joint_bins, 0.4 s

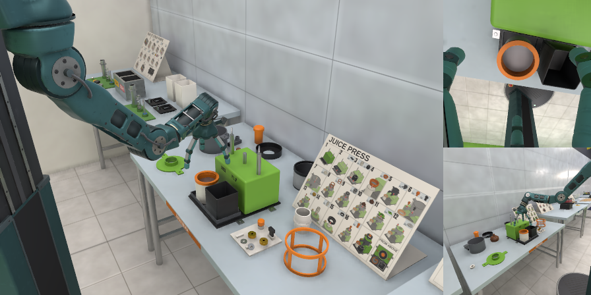R joints -61 35 66 29 -73 133, 299 495 189, 0 1 -100, 29 -96 -1, 148, tips 0 -84 152, 73 42 152, -73 42 152. Torso joints 745. Base. Camera 497 -694 860, -10 88 -46, 99 10 -2

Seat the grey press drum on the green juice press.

128 128 128 128 128 128 255 128 128 128 128 128 128 128 128 128 128 128 128 137
